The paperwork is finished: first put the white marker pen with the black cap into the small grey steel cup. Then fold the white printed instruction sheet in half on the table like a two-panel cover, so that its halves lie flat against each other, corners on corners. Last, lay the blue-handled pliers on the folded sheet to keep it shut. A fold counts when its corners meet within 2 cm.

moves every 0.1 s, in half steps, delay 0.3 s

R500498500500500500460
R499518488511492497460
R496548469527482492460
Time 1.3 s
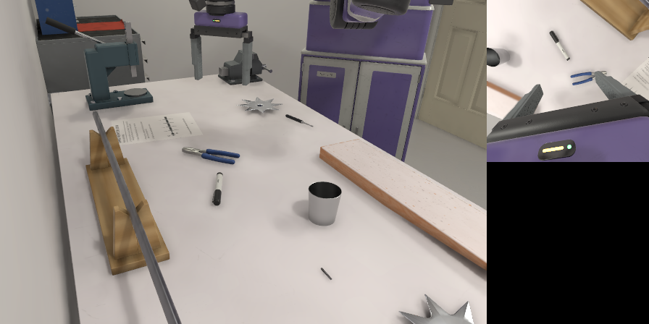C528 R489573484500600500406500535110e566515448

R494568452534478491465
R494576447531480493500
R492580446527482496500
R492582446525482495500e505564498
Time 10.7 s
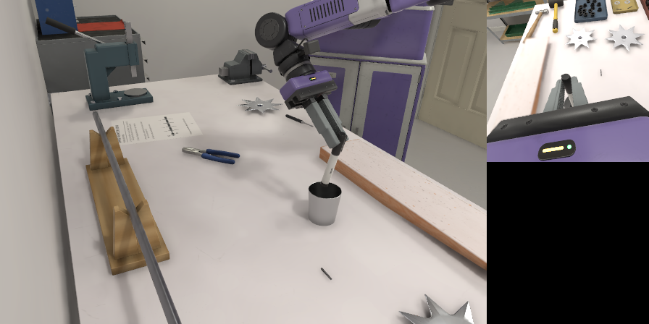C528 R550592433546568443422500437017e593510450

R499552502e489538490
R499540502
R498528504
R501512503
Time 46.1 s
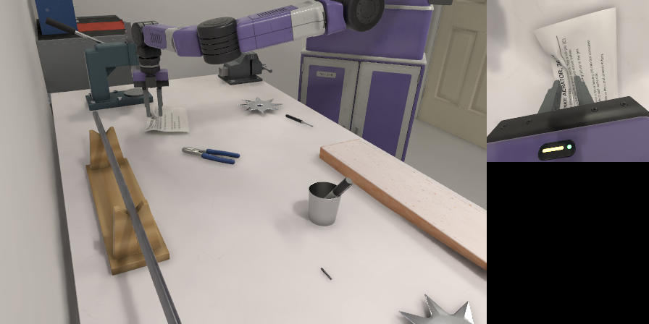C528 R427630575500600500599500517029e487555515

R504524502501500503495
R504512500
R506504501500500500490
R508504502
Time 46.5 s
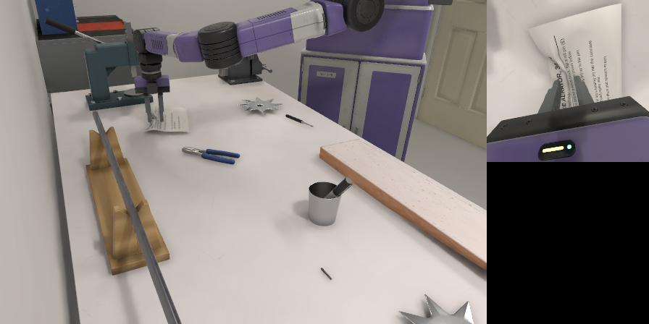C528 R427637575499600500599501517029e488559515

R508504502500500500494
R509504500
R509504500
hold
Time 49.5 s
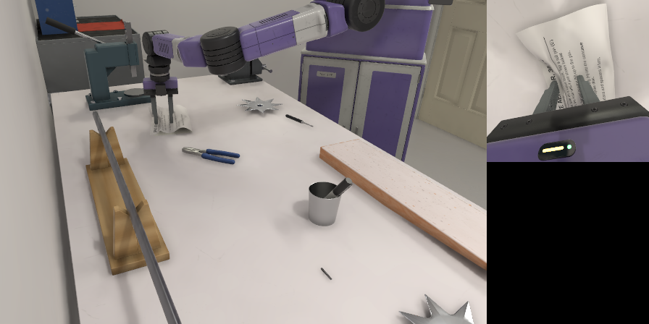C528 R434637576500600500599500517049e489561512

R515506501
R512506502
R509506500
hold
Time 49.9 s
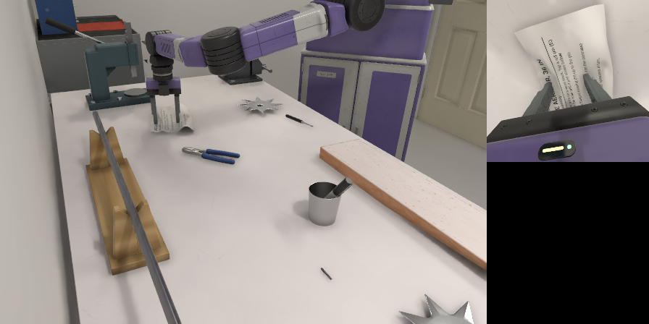C528 R437637577500600500599500517064e490560510

hold
R511508501499500497512
R517508502500500496524
R521508502
R520508501499500497531
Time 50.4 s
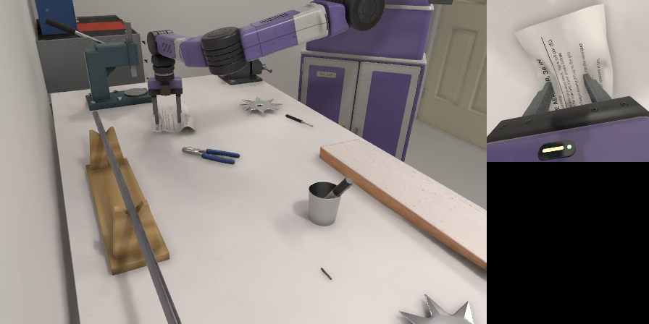C528 R437637577500600500599500517064e490560510

R516508499
R515508501500500496511
R517508502
R515508501
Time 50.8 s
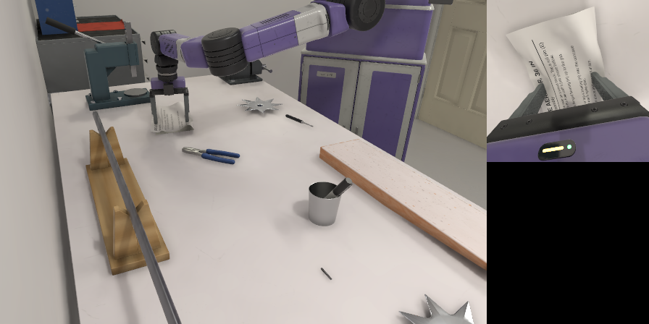C528 R441637578500600500599500517099e491561509

R515510501501500498500
R511510501500500500500
R507510499
hold
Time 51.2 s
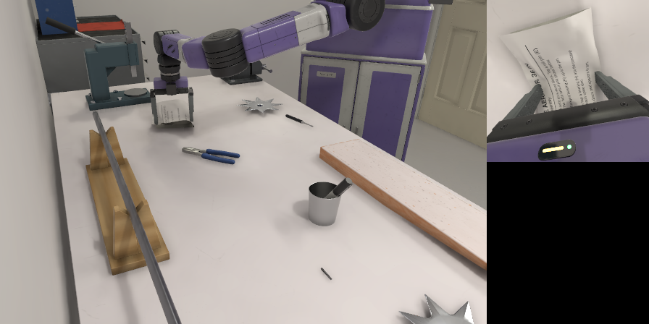C528 R442637578500600500599500517110e491561508

hold
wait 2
R507478499500496500490
R509450500500488500490e496474491
R511452501500466500490e497478492
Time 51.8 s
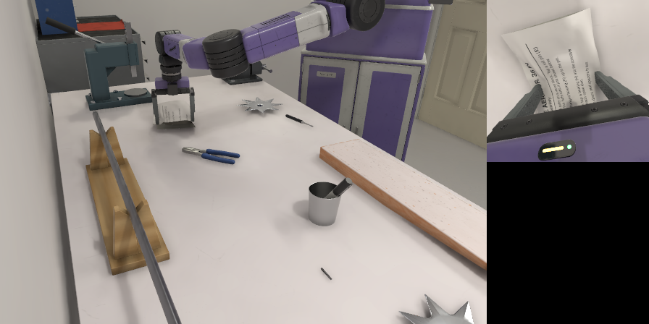C528 R443637578500600500599500517109e491561508

R519476503500444500460e503500495
R522492505500434500460e505510496
R523496503500434500460e505512496
R521496502500434500500e505512496
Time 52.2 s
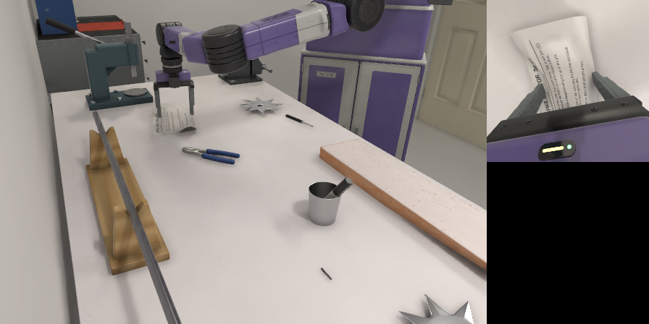C528 R445630578500600500596500530099e491558506

R522496505500432500500
R522496505500432500460
R522496505500434500460
R523498503500434500460
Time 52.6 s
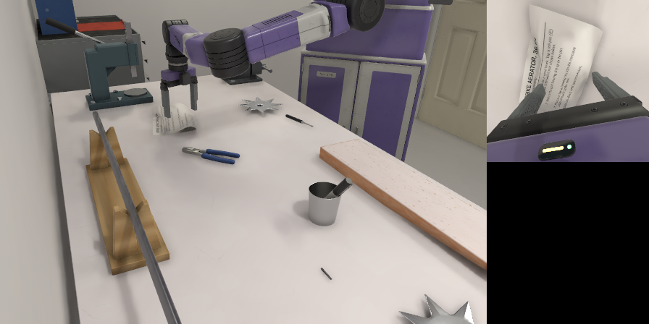C528 R449630579500600500569500572092e492561505

R520500504501434498500e507518499
R519508503501434498500e507518499
R517514502500440500500
R511508501500464500500
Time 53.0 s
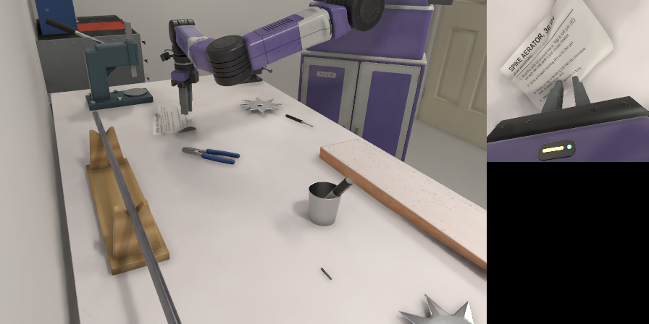C528 R455629580500600500518500598014e494566504

R504500502500488500500
hold
hold
hold
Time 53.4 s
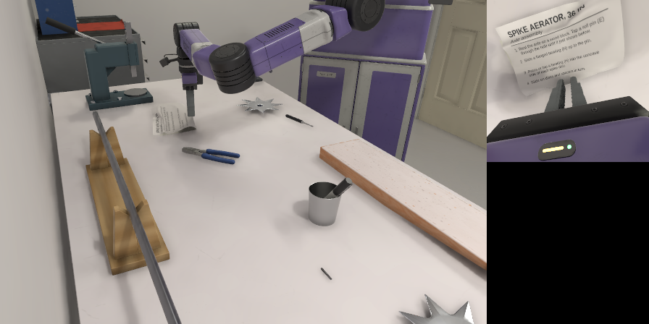C528 R457632580500600500484500599014e496570504

hold
hold
R502498501
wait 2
R501516503500494500500
R502532505500490500500
R503532504
R500522500500498500540
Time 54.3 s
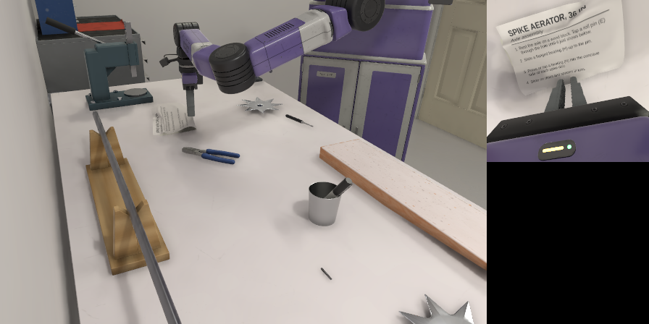C528 R457632580500600500483500599014e495570505

R500510500500498500540
R502508501500498500540
R503508499500500500540
R502508501500502500540
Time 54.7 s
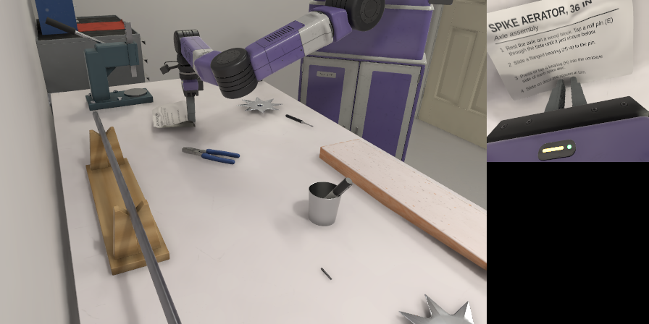C528 R457637581500600500478500598022e496573506

R504508502500500500540
R503508499500500500540
R503508499500500500528
hold
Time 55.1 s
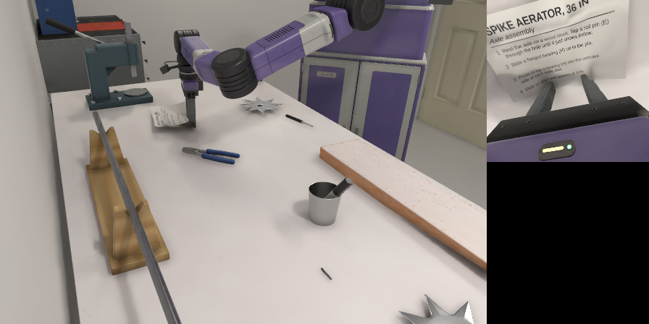C528 R457637581500600500478500598064e496573506

R503508499
hold
hold
hold
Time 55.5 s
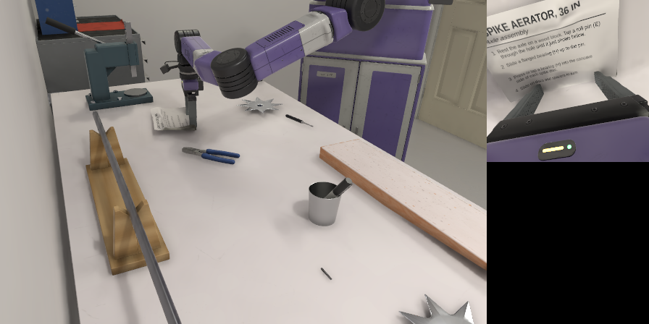C528 R457637581499600500478500597108e496574506

R503472499501500498490e493482496
R504436493501502498490
R511420465500506500490
R525428432500512500482e518460435
R531444410500520500500e531442410
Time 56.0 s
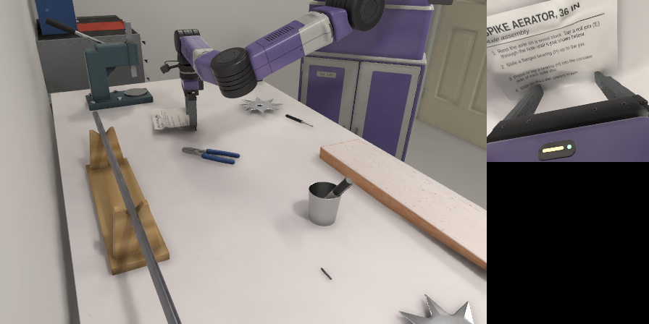C528 R457635581500600500478500597110e496572506

R533462398500524500500e546450404
R534474392499524497500e560472407
R537482391499526497500e570488415
R537486391498526499500e577490418
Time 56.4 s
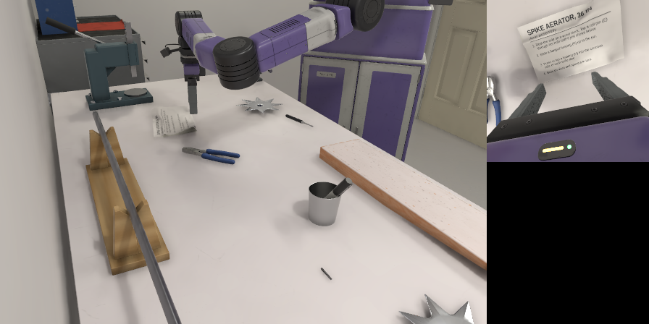C528 R462619565499600500489500599079e502560487

R537490391498526499500e581488423
R535496390498526499500e586490430
R534502392501528498500e592494437
R533518398501528498500e590502448
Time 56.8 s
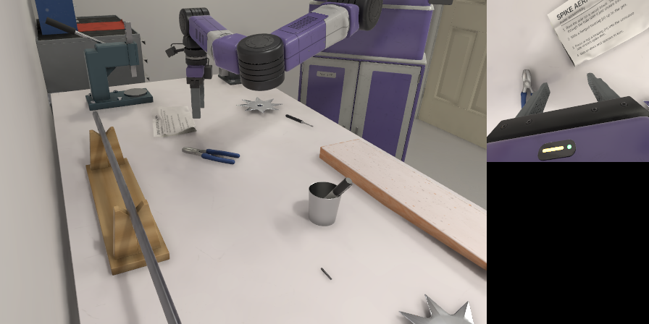C528 R469616544499600500506500600080e514558472

R529532409498524499500e582510460
R519522447497514501500e547504479
R507506483
hold
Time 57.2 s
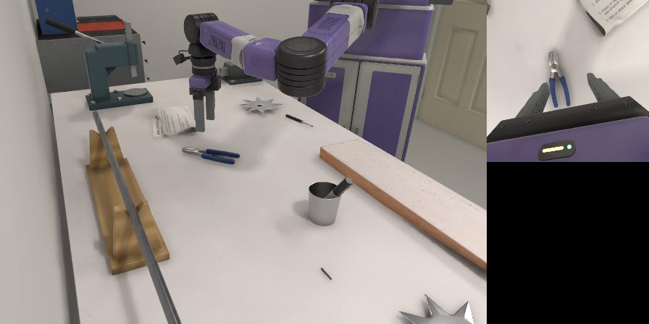C528 R476618520500600501527499596080e535557458

hold
R499522502
R499548502
R499556502
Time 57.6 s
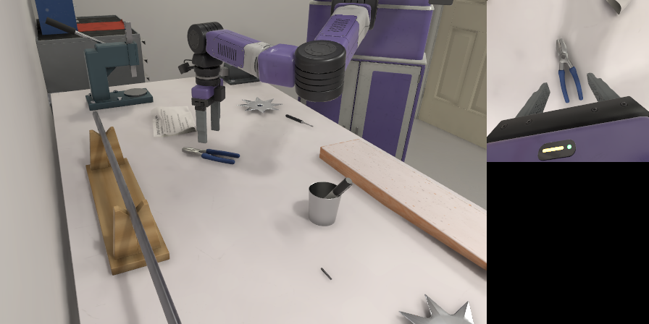C528 R478621513500600500533500594080e541558455

R500552500
R500542500500500500500
R500530500
R502514501
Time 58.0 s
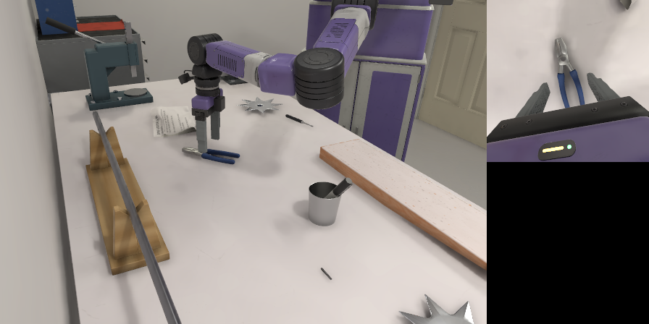C528 R478631513500600500533500594080e542564457

hold
hold
R499462502e494476495
R497428510500498500460e483460493
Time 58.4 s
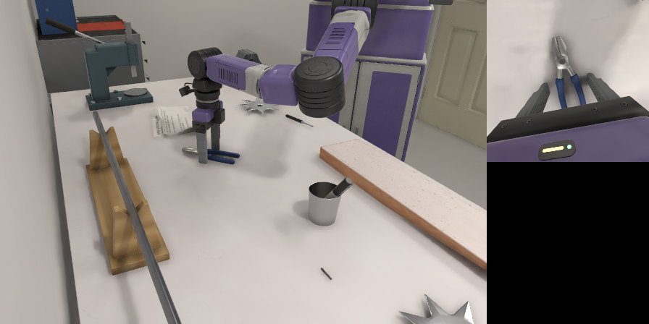C528 R478637512500600500533500594080e543567457

R486430544500486500460e453470512
R473452578500472500460e426490533
R464472599500466500460e410502550
R464488603500462500474e410508559
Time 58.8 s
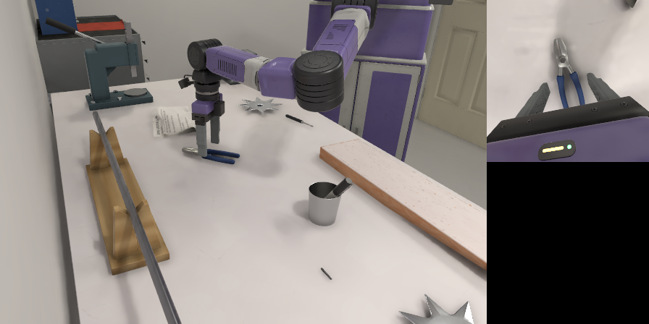C528 R478629513500600500533500595080e541562456

R463498605500460500500
R464506603500460500500
R467524598502462501500
R472538584502464501500
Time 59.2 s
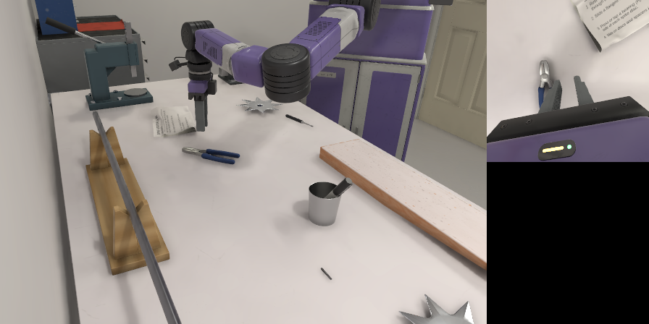C528 R471623533500600500508500600017e523562467

R483548550500478500500
R496550516e500522513
R502542501501500503500
R501530498
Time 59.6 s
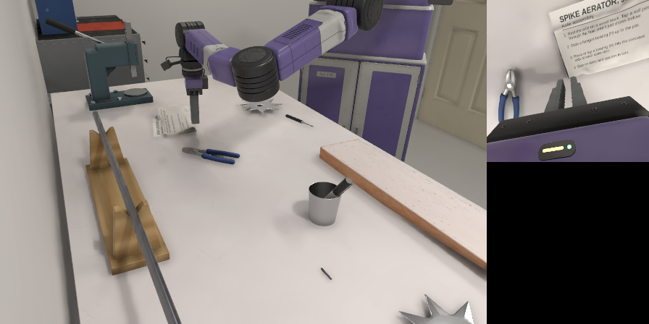C528 R463628554501600500479500598014e508568483

R500516500
hold
hold
hold
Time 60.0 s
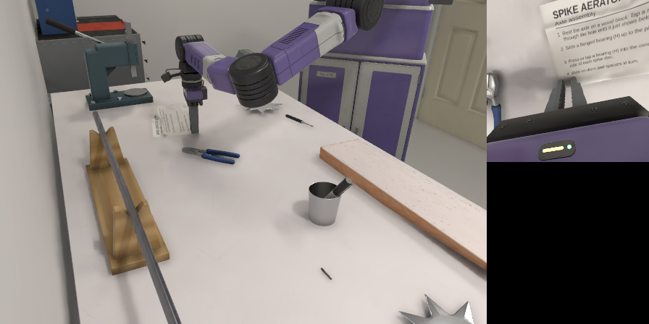C528 R462637556500600500476500597014e508572485

hold
hold
hold
R500470509
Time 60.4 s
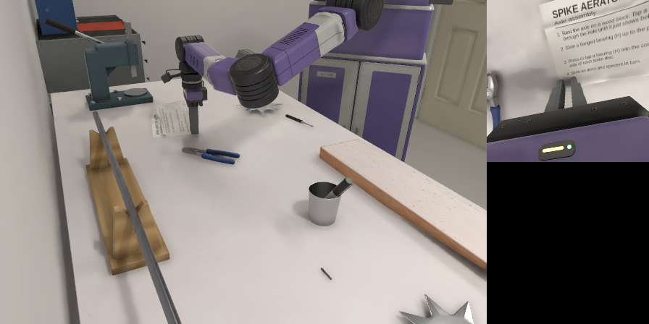C528 R462637556500600500476500597014e509572485

R496440520
R488440548e460468533
R482460574e448472556
R478474590e446480573
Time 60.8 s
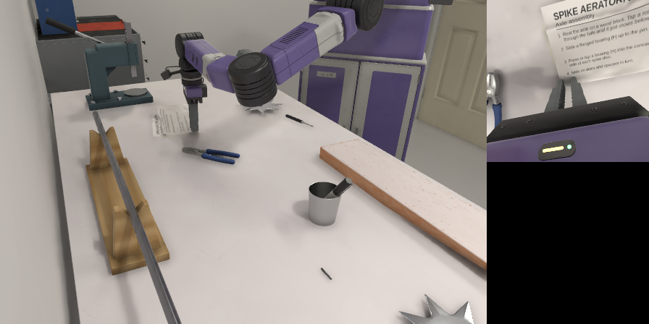C528 R462631559500600500476500597014e506570486

R476482593e451486580
R477490596e456490583
R477496596e462492586
R478502594e469494585
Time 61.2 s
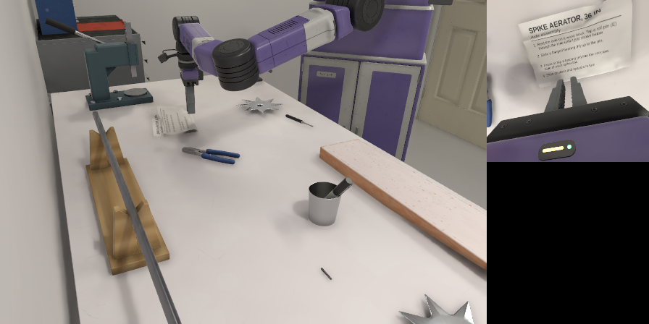C528 R457625577500600500476501597014e495565502

R480508586e476496580
R488506553
hold
hold
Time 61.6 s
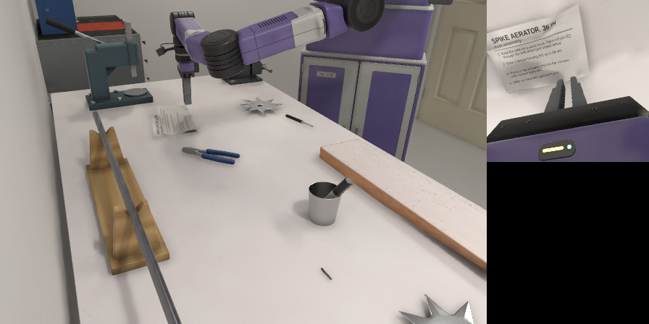C528 R452626598501600499476501597014e488563521

hold
R494498472500528500522
R487500443500556500500
R483500433500566500500
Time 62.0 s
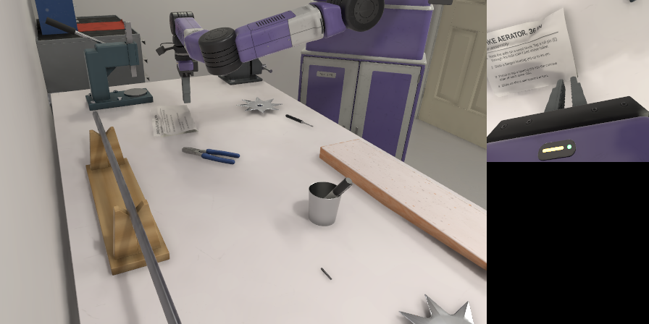C528 R451626600500600500476500597014e487563523

R484500435499566502500e511484449
R484498435499566502500e511478449
R485498434500566500500
R485500434498566499500
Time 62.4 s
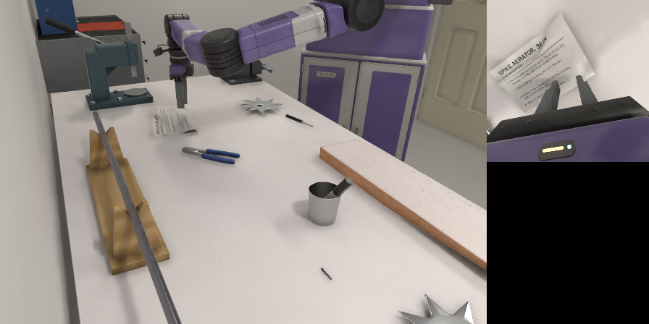C528 R448627588500600500516500599036e489562515

R484500435497566501500
R484500435499566502500
R482500434499566502500e517482459
R484502435497564501500e515478463
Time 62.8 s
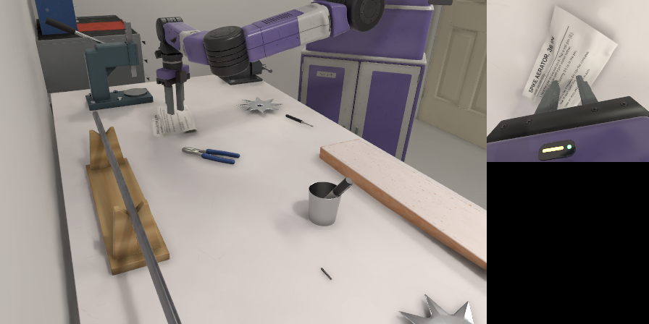C528 R444627572499600499567501574036e493558502

R487508439498558499500
R489526451500540500500
R494542465499520502500
R497542480499508502500
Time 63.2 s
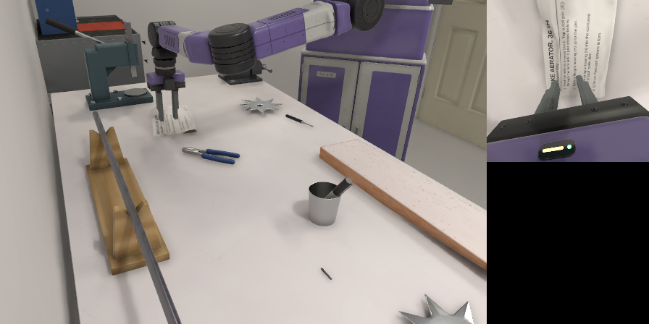C528 R440628559498600499592502540036e496555495

R500532496500502500492
R506516501
R510506503500500500490
R510506503499500502492
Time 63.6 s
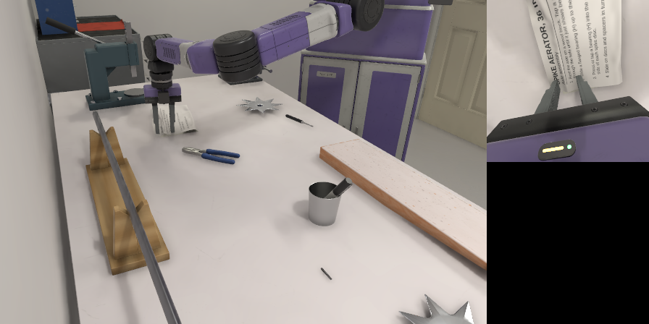C528 R439637552498600500597502526036e499559491

R512506504499500502490
R512506504500500500493
R510506503
R508506502
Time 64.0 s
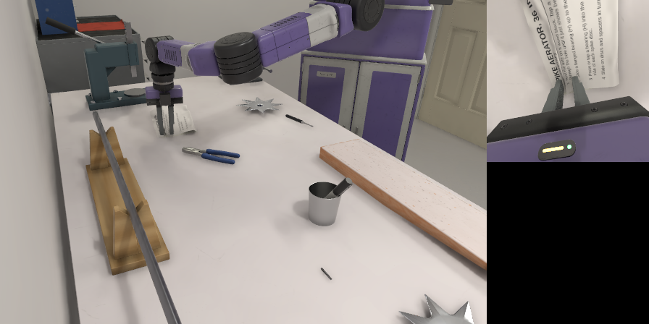C528 R440637553498600500597502525016e499560491

hold
hold
R506508501502500492500
R506510501503500486511
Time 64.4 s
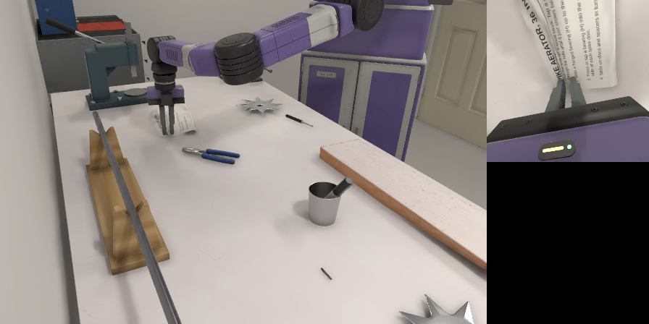C528 R441637553498600500597502525013e500560491

R510510503
R514510503500498500523
R518512505
R516512504499500502514
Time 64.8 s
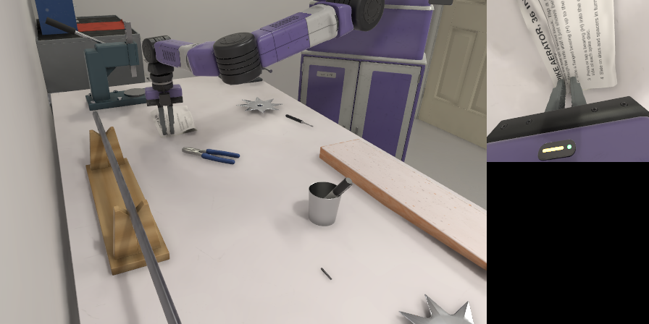C528 R442637553504600501597496525018e499561492

R520512504e503498495
R519510503499500497512e502498496
R522510505
R520510506500500496512
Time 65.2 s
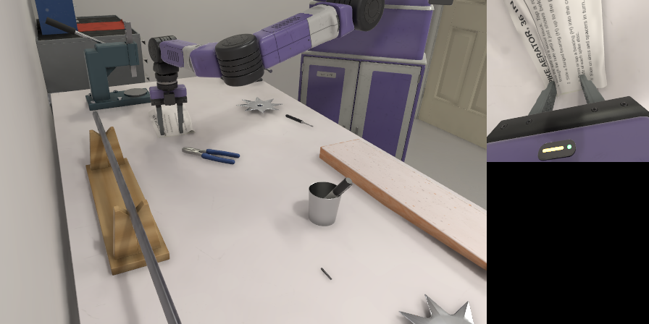C528 R444637554500600501597500525050e500560490

R520510506
R518510505502498496512
R520510504
R519510503500500496513
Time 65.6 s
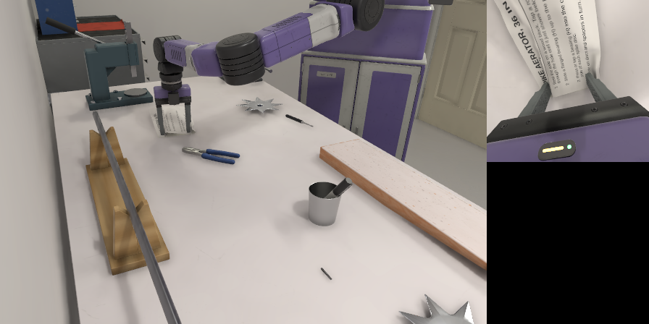C528 R447637555500600500597500525074e501560489

R520510504
R518510505500500496513
R522508505
R518508505
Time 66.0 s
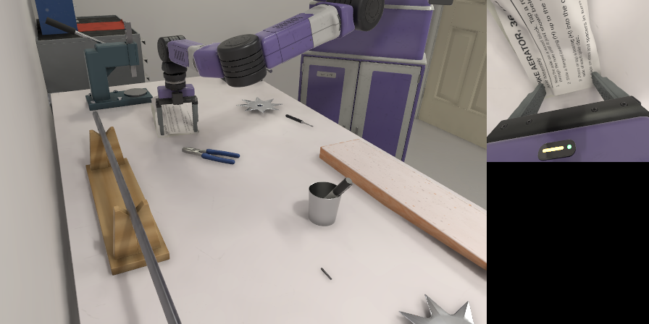C528 R450637556500600500597500525097e501561488

R514510503
R510512503501500498500
hold
hold
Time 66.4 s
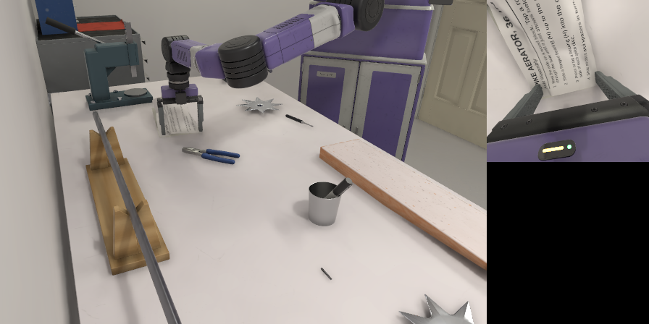C528 R452637556500600500597500525110e502561488

hold
hold
hold
hold
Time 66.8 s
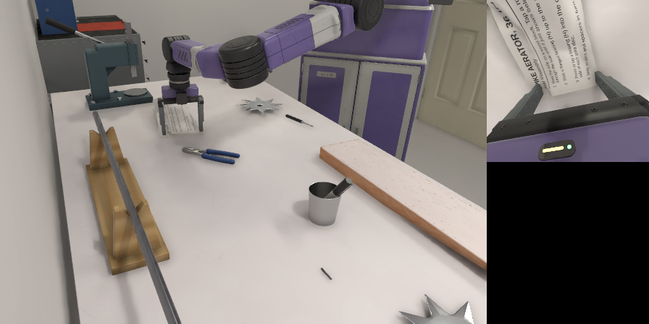C528 R453637556500600500597500525110e502562487

hold
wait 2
R507476504
R503444508500498500490
R482430526499498502490e473458522
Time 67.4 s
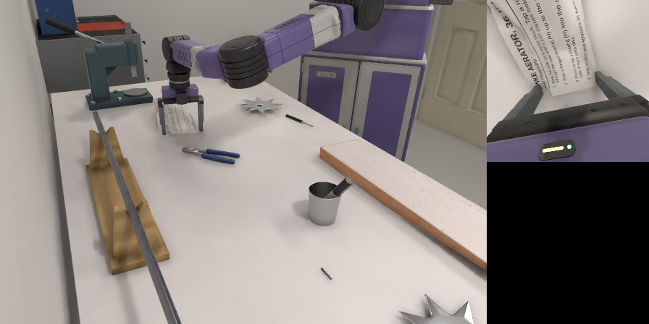C528 R453637556500600500597500525110e502562487

R463438548500500500460
R450452564500500500460
R445466571500500500460
R442478576500500500467
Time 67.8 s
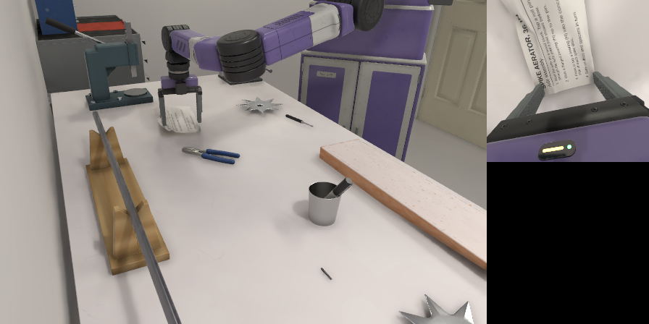C528 R451628559500600500597500526100e500557489

R443488579e462486589
R445496579e466486595
R450500573e473488590
R471502546e487498554
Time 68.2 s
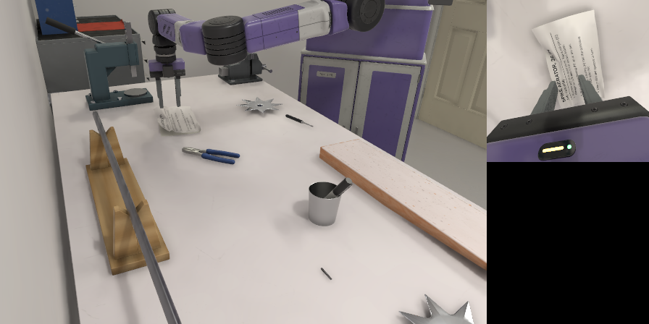C528 R438620576501600500597499526040e488551511

hold
hold
hold
R526484459500490500540
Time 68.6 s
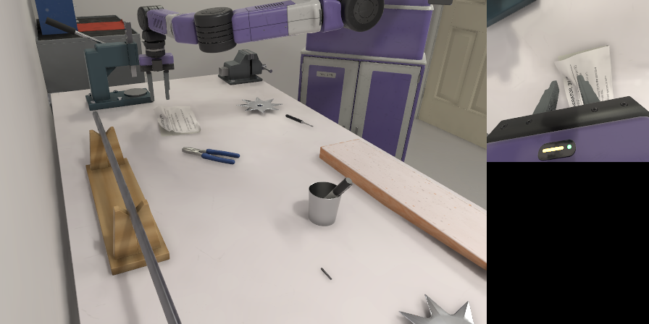C528 R429621589501600500597499526040e484550524

R554472418500478500500
R565472401500468500500e540498381
R566482399500464500500e544496390
R567488398500464500500
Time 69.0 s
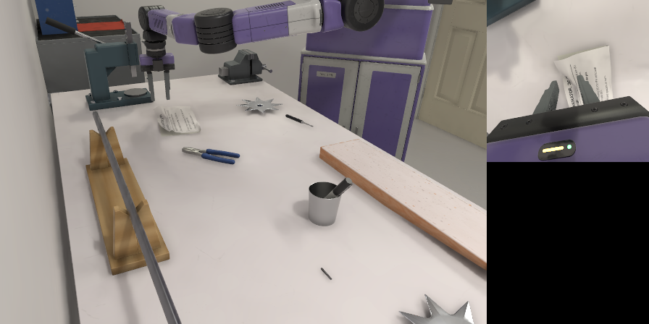C528 R431620586500600500596500529045e485550519

R569490398501464498500
R569492398499464497500
R567496398499464497500e575508408
R569498398499464497500e582506412
